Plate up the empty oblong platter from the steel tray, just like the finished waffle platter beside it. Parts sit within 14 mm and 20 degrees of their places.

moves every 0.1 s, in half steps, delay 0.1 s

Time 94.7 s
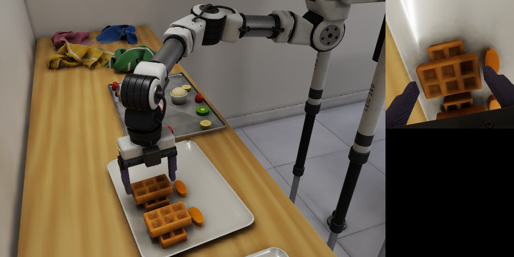C533 R477628397500600500591500542093e509565482

R479450585500492500500e486476583
R472466605500492500500
R471476610501490498461
R470484611501490498500
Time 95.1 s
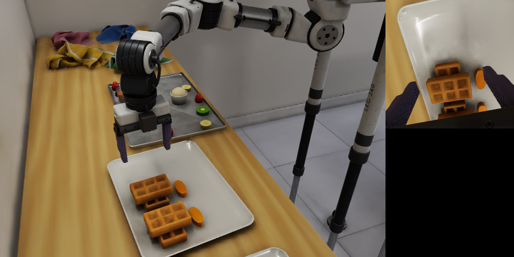C533 R473616415499600500588501548093e507558502

R470488611500492500500
R470492611500492500500
R472494612501490498500
R472496612501490498500
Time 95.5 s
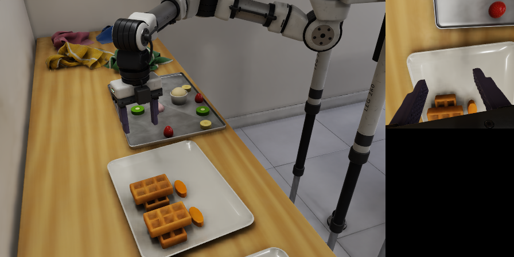C533 R468614436499600500585501553059e508556517

R470498611500492500500
R470500611500492500500
R473504611501490498500
R473506611501490498500
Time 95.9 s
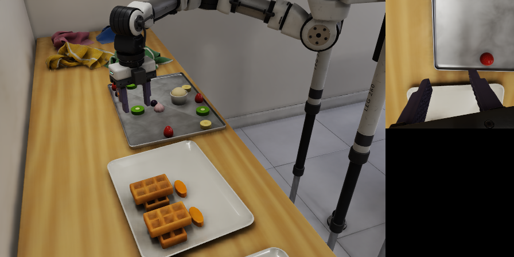C533 R462614459499600500581501558054e512556535

R470506611500492500500
R470508611500492500500
R472510612500492500500e526514557
R472512612501490498500e526518553
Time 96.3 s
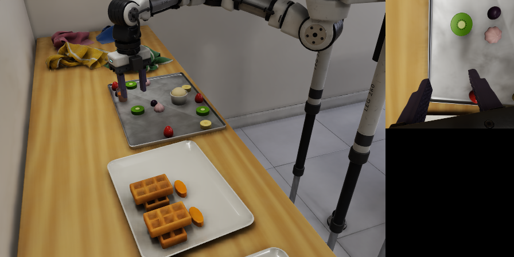C533 R456615482500600499577500563054e518557549

R470512611500490500500e525514547
R471516610502492501500e525518545
R473518611502492501500e522514538
R473522611500490500500e520518534
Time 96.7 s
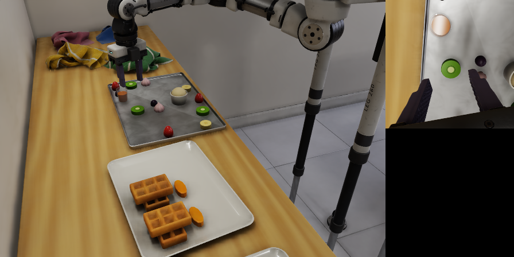C533 R450618505500600500573500568054e523561559

R471526610500490500500
R474532606500492500500
R474536602502492501500
R477544591502492501500
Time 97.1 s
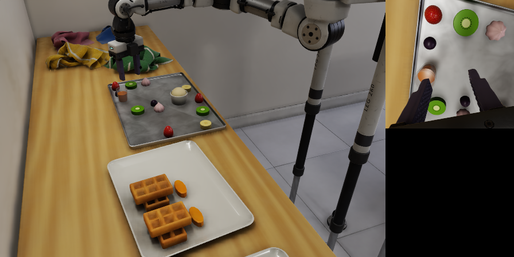C533 R444624530500600499568500574054e528566566

R481550572500490500500
R488544545501492498500
R495532521
R498518506502498501500
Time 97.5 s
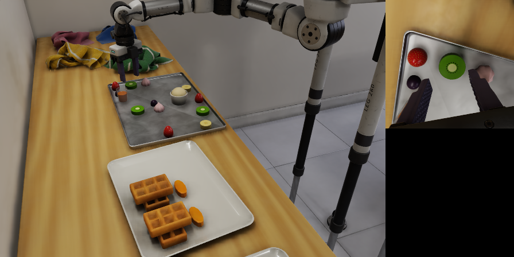C533 R441632543500600500564500577054e528570567

hold
hold
hold
R500516500
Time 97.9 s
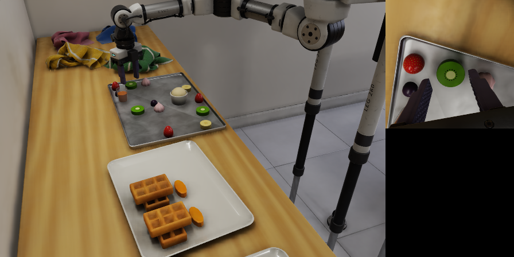C533 R441634543500600500563500578054e528571567

R501530498
R501532498
R500520500
R500512500
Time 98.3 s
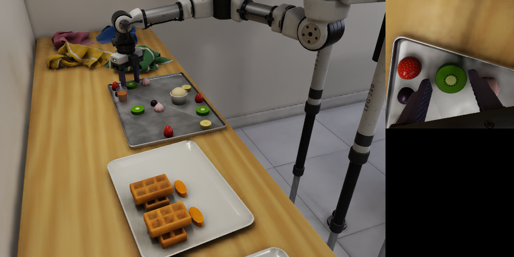C533 R441639543500600500563500578054e528573567

hold
hold
R500498500500500500492
hold
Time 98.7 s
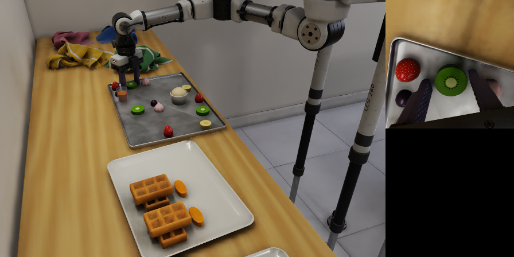C533 R441640543500600500563500578054e528574567

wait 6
R500500500500500500497
hold
hold
hold
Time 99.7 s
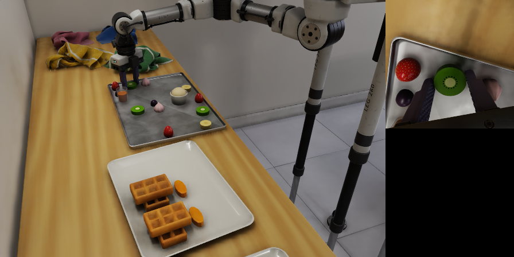C533 R441640543500600500563500578046e528574567

hold
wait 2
R500488500500498500500
R502472497
R506448485500496500500
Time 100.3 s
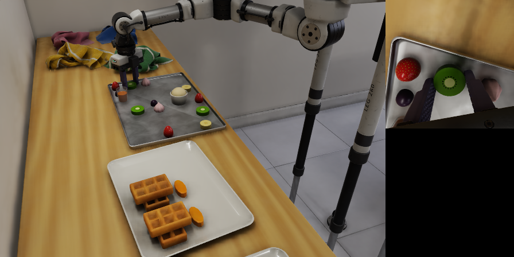C533 R441640543500600500563500578043e528574567

R515432469500494500500
R528428444500494500500
R538438422500494500500
R544454406500494500500
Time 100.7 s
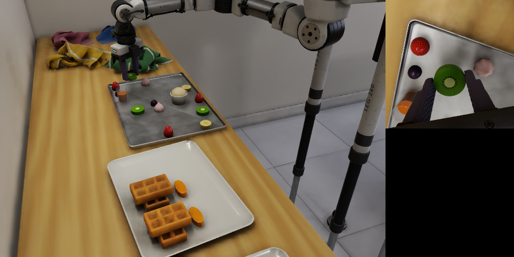C533 R444627537500600500560500580043e529567568

R547470399498494499500
R549482395498494499500
R551488394498494499500
R552496395500494500500
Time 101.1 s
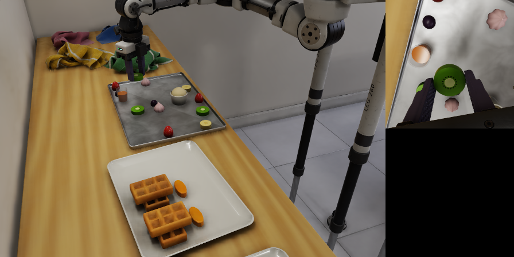C533 R454620517500600500556500583043e529561567

R552500395500494500500e480500476
R549504395500494500500e476502471
R549508395498494499500
R549512395498494499500
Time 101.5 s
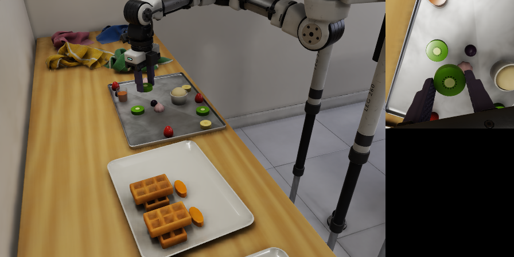C533 R465620492499600500552500585043e524560560

R552514395498494499500
R551516397500492500500
R551518397500492500500
R549520395500494500500
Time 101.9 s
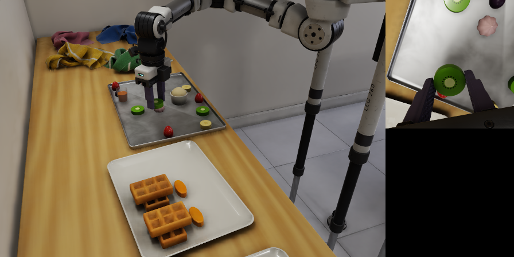C533 R475623474500600500549500587043e519560552

R551524397498494499500
R550526398498494499500
R549530400500494500500
R543532408500494500500
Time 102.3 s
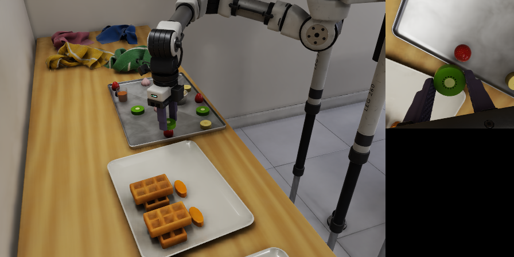C533 R485628452500600500545500589043e512561538

R538532422500494500500
R526528445497496500500
R516522470497496500500
R505512489
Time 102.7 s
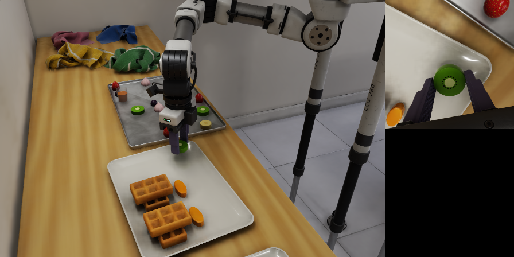C533 R493634436500600500541500591043e508564524

R502504497
R500500500500500500500
R500500500
R500502500
R501514498
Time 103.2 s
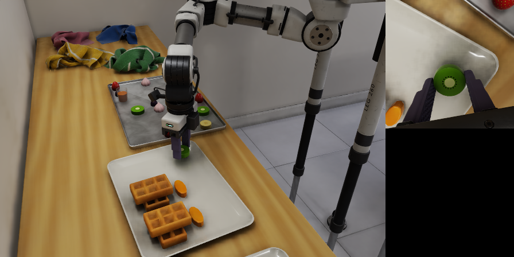C533 R493636434500600500540500592043e507565523

R503524500
R503522500
R500514500500500500507e498514499
hold
